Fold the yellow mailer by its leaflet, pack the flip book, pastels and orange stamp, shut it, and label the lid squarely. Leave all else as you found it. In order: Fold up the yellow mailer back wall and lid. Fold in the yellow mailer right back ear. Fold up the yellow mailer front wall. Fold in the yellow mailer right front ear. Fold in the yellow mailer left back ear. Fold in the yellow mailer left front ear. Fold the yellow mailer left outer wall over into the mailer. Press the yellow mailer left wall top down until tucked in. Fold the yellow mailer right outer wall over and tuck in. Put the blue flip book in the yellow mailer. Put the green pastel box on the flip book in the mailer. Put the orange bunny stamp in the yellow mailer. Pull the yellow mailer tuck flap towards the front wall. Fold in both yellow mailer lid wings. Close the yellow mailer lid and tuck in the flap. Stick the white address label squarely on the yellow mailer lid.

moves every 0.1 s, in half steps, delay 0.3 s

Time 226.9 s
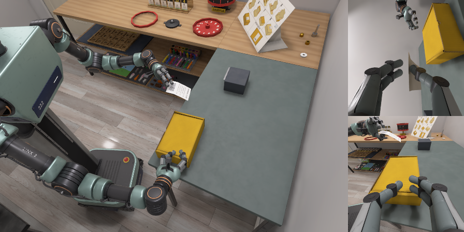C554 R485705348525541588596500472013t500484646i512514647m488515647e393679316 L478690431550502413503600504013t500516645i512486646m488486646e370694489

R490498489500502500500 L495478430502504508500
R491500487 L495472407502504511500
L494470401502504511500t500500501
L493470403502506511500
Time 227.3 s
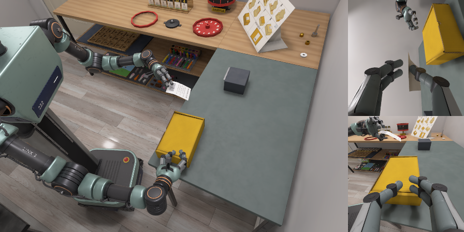C554 R485705348525541588596500472013t500484646i512514647m488515647e393679315 L478689428549503413502600504013t500515645i512486646m488486646e370694487

L494472409502506511500
R498496503 L493474410502506511500
L495480411502506511500
L496496421503506514500
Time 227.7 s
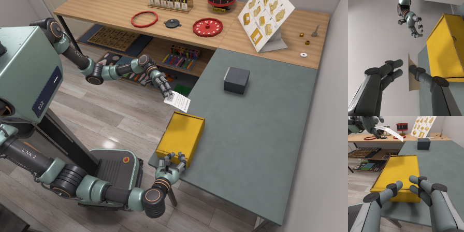C554 R484706346526541588596500472013t500484646i512514647m488515647e392680314 L477683407546508411494600505013t500516646i512486646m488486646e374699469

L497520438504504517500
L498546458505504518500
L499568476506504520500
L501580484508504524500
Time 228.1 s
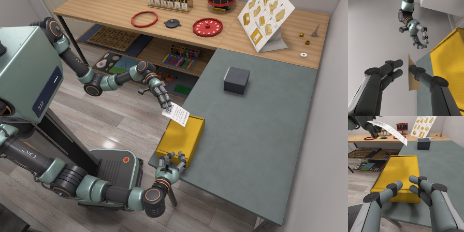C554 R484705346526541588596500472013t500484646i512514647m488515647e392680314 L477680389541513410485599507013t500515646i512486646m488486646e377698448

L502578489509504527500
L505564492509502527500t500500499
L508546495511500528500
L509536496512500529500
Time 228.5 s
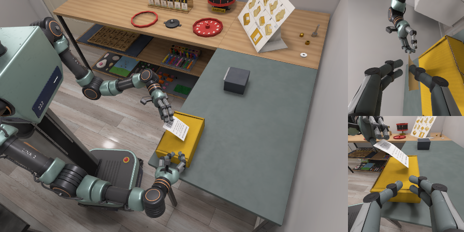C554 R484705346526541588596500472013t500484646i512514647m488515647e391680314 L477694381535523409470595512013t500515646i512486646m488486646e378697443

L508534498514500530500
L506522499509500520500
hold
L499498502502500501500
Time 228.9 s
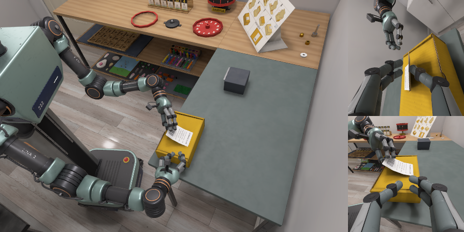C554 R484705346526541588596500472013t500484646i512514647m488515647e391680314 L479707380528537411450585519013t500515645i512486646m488486646e384694442

L496496502
Lt500500501
hold
R498498503
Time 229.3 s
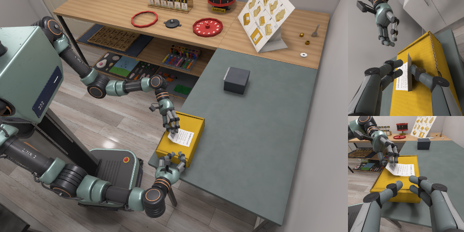C554 R484705346526541588596500472013t500484646i512514647m488515647e391680314 L480710379524543413443579523013t500515645i512486646m488486646e387693441

R505504525496498488500 L498498499
R514512556494496472500 L499498497500502500500t500501500
R521516575492494464500 L500498496
R523516576491492466500 L500498496498502499500
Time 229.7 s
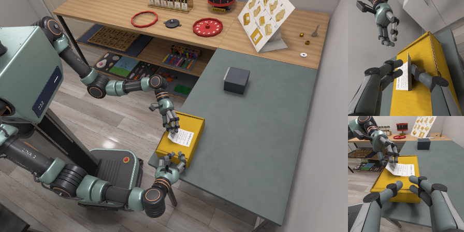C554 R484705346526541588596500472013t500484646i512514647m488515647e391680314 L479710380524543413443579523013t500515646i512486646m488486646e387693441

R519516567492494469500 L499498497500502500500
R513518554493496474500 L501500498502502504500
R506520532495498485500 L500500500503500507500
R501522513 L498500499503500507500
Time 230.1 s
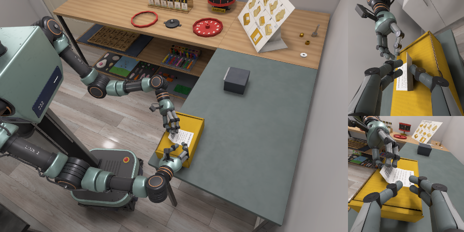C554 R488709360531539587594477477013t500484646i512514647m488515647e392683323 L480710379523543413443579523013t500516646i512486646m488486646e387693441

R497524501 L498500499502500504500
R498524499 L500500500502500504500
R496522500 L500498500502500504500
R498520499497500501500 Lt500499500
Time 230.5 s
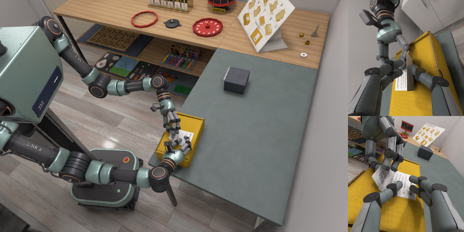C554 R491714368534538586591465479013t500484646i512514647m488515647e392683328 L480710378521545413440576525013t500516646i512486646m488486646e389692441

hold
Rt500495502m500499500 Lt500497499
Rt500494502
Rm500498499
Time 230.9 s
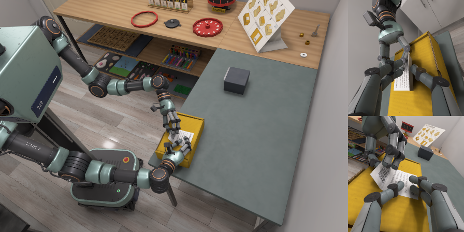C554 R490715368534536587591464479010t500488644i512514647m488515647e393683328 L480710378520547414439575526015t500517646i512486646m488486646e390691440

Rt500493502
Lt500498499
Rt500493503 Lt500498499
Rt500492503
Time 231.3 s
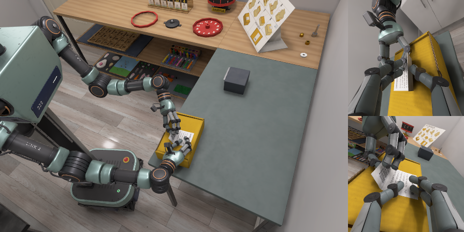C554 R491715368534536587591464480010t500487644i512514647m488515647e393682328 L480710378520547414439575526013t500516646i512486646m488486646e390691440

Lt500498499
Rt500491504 L496500502
L492500505
Rt500491504m500499500 L490500505t500499500
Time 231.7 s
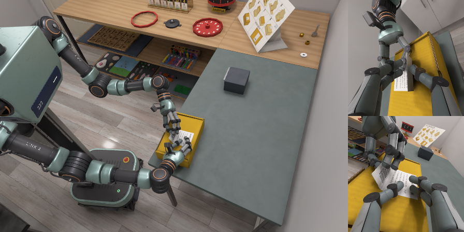C554 R491715368534536587591464480011t500487644i512514647m488515646e393682328 L480710378520547414439575526013t500516645i512486646m488486646e390691440

Rt500490503m500500501 L491500506t500501500
L491500506t500501501
Rt500489503m500501500 L490500505
L491502504
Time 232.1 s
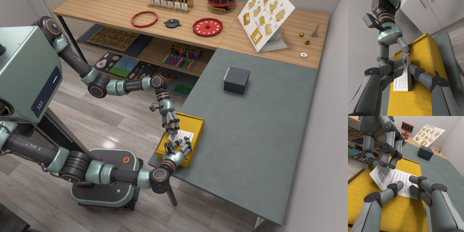C554 R491715368534536587591464480011t500487645i512514647m488514646e393682328 L478710379520547414439575526011t500514645i512486646m488486646e389692441

L491500504
Rt500489504 L491500504
Rt500488504 L490500505
L490500505
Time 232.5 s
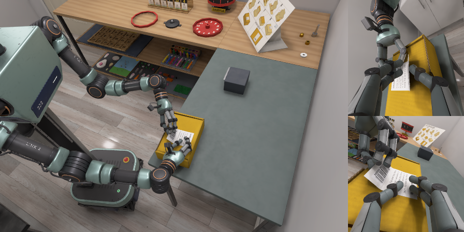C554 R491715368534536587591464479011t500486645i512514647m488514647e393682328 L476710380520547414439575526013t500515646i512486646m488486646e387693441

L492500505
Rt500488503 L491500506
L490500505
Rt500487503 L490502505
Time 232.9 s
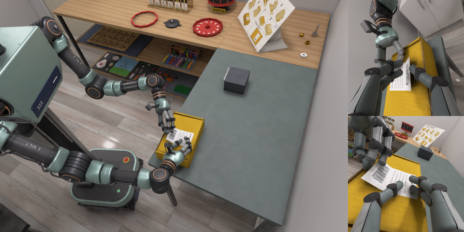C554 R491714367534536587591464479012t500486645i512514647m488515646e393682328 L474710381520547414439575526012t500515646i512486646m488486646e384694441

L491500504
L491500504
L490500505
Rt500487504 L490500505
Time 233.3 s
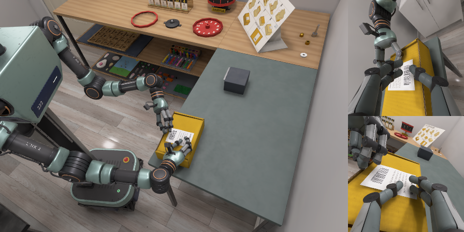C554 R491714368534536587591464479012t500485645i512514647m488515646e393682328 L472710382520547414439575526012t500515646i512486646m488486646e382695441

L491500506
L492500505
hold
hold
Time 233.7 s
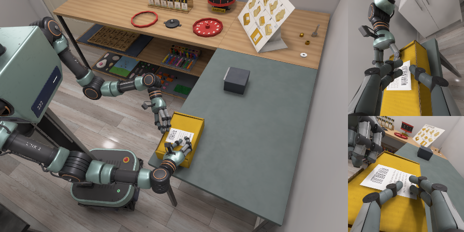C554 R491714368534536587591464479013t500485645i512514647m488515646e393682328 L469710382520547414439575526012t500515646i512486646m488486646e380696442

hold
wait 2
L504500500
hold
Rt500488504
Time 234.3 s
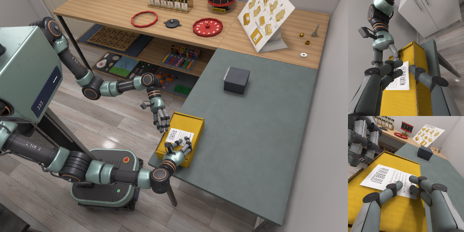C554 R491714367534536587591464479013t500485645i512514647m488515646e393682328 L468710383520547414439575526012t500515646i512486646m488486646e379696442

hold
hold
L500490526
R494518501 L500478552t500504500i500496500m500496500
R494502501t500488503 L507472564t500506500i500494500m500494500
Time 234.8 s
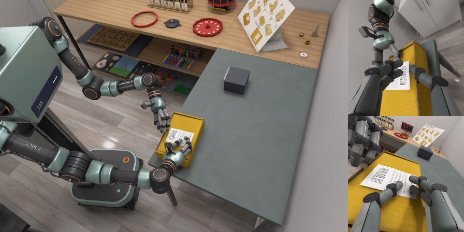C554 R491714367534536587591464479013t500485645i512514647m488515646e393682328 L469710383520547414439575526012t500515646i512486646m488486646e379696442

R491486504 L517468566t500504500i500496500m500496500
R469484511 L523464567t500510500i500490500m500490500
R447490520t500497501 L523464567t500503500i500496500m500496500
R434494525t500507498 L523464567t500510500i500489500m500489500
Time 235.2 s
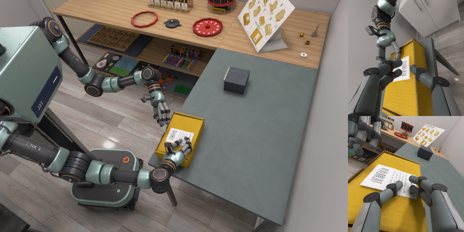C554 R491714367534537586591464479014t500484646i512514647m488515646e393683328 L469707392520547414439574526018t500518646i512483646m488483646e380697450

R437500524t500510497 L528464568t500503499i500497500m500497500
R461516516 L531466567t500511500i500490500m500489500
R487530506 L528468563t500516500i500484500m500484500
R500522500 L517480537
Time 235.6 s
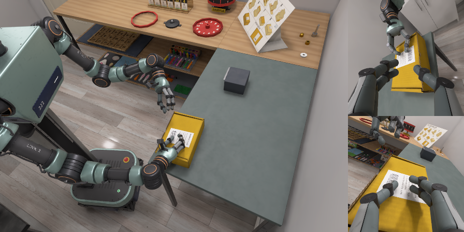C554 R482712371534538586591464480022t500476648i512514647m488515646e383690330 L475699406520547414439574526033t500525646i512476647m488476646e387694464

R499510497 L504494512
R500496496t500499501 L500500500
R502482501
R513480532500500500500t500499501
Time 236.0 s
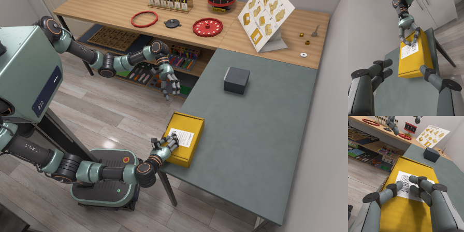C554 R477715373534537587591464480012t500485645i512514647m488515646e378693332 L480693419520547414439575526063t500541646i512461647m488461647e393689475

R522490559
R515510547
R505524518
R498520499
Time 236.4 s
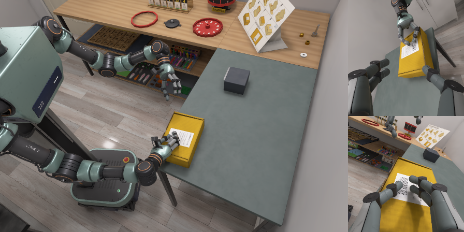C554 R478713376534537586591465480013t500484645i512514647m488515646e379693334 L481693419520547414438574526070t500544646i512457647m488457646e393690475

R496510495
R498496496
R504482493
R526478486t500498500
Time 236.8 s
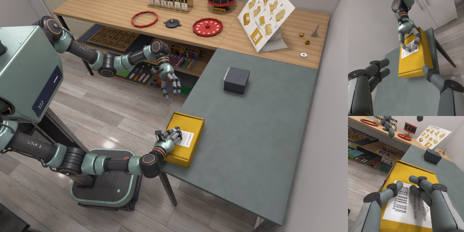C554 R481715382534537587591464480012t500486645i512514647m488515646e382691338 L480693419520547414439575526070t500544646i512457647m488457646e393689475

R547484478
R557494475
R554498475
R534512484
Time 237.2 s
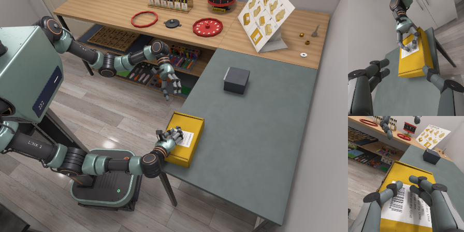C554 R483713381534537586591465480013t500485646i512514647m488515646e384690337 L480693419520547414439574526070t500544646i512457647m488457646e393690475

R510526495
R497522501
hold
Rt500498501m500499500
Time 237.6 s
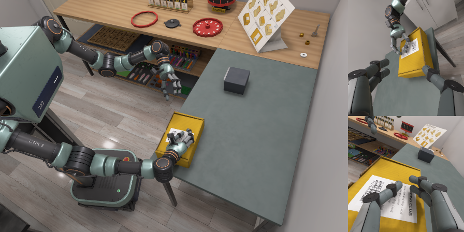C554 R494713376534537587591465480014t500484645i512514647m488515646e395681333 L480693419520547414438574526070t500544646i512457647m488457646e393690475

hold
Rt500497502m500498500
hold
Rt500497502m500498500
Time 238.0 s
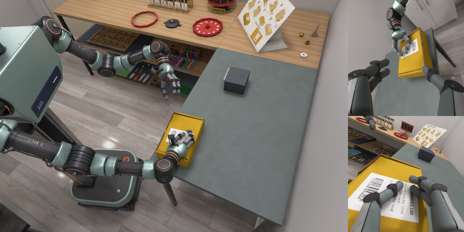C554 R494715377534537587591464480012t500486644i512514647m488516647e396680333 L480693419520547414439575526070t500544646i512457647m488457646e393689475

hold
R496500495t500495502i500502500m500499500
R493480488t500494502m500500499
R488462471t500487501i500508500m500507500
R478456445t500491500m500508500
R469460426t500496499
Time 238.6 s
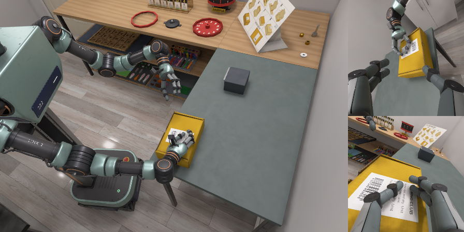C554 R494715376534537587591465480012t500486645i512515647m488515647e396681333 L480693419520547414439575526070t500544646i512457647m488457646e393690475

R470464421t500494499i500509500m500510500
R472466421t500496499i500507500m500507500
R473466423t500488500i500513500m500513500
R473464423t500496500i500505500m500505500
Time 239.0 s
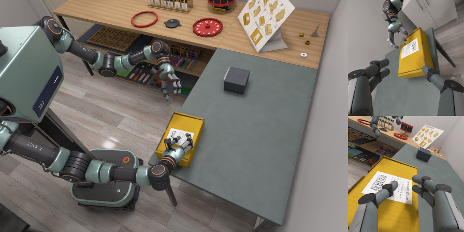C554 R491707366534538586591464480030t500475646i512522647m488521647e392684327 L480693419520547414439574526070t500544646i512457647m488457646e393690475

R471464422t500489500i500511500m500511500
R477472440t500490500i500511500m500511500
R489486472
R498496496
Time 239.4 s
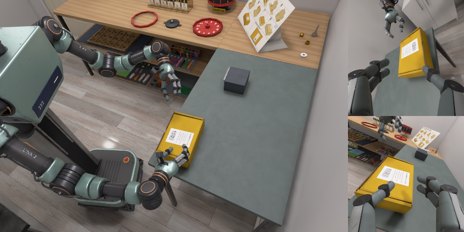C554 R485700348534538586591465479049t500466646i512532647m488532647e387683315 L480693419520547414439574526070t500544646i512457647m488457646e393690475

hold
hold
hold
hold
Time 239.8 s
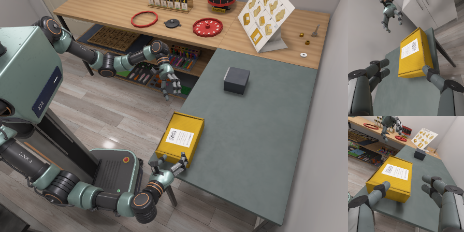C554 R483696340534537586591465480068t500457646i512542647m488542647e386682309 L480693419520547414439574526070t500544646i512457647m488457646e393690475

hold
hold
hold
R497498501
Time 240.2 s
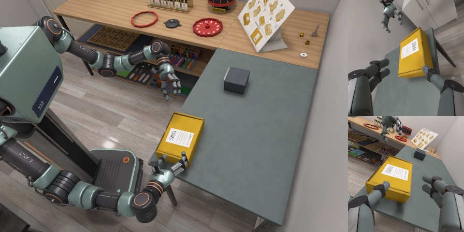C554 R483696340534537586591465480069t500457646i512543647m488542647e386682309 L480693419520547414439574526070t500544646i512457647m488457646e393690475

hold
hold
hold
hold
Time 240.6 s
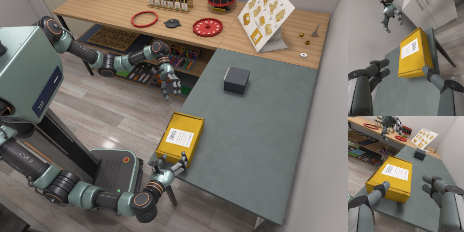C554 R483697340534537586591465480069t500457646i512543647m488542647e386682309 L480693419520547414439574526070t500544646i512457647m488457646e393690475

hold
hold
hold
hold
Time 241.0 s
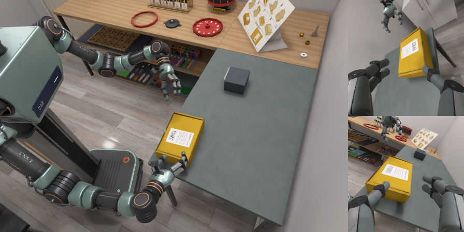C554 R483697340534537586591465480069t500457646i512543647m488542647e386682309 L480693419520547414439574526070t500544646i512457647m488457646e393690475

done
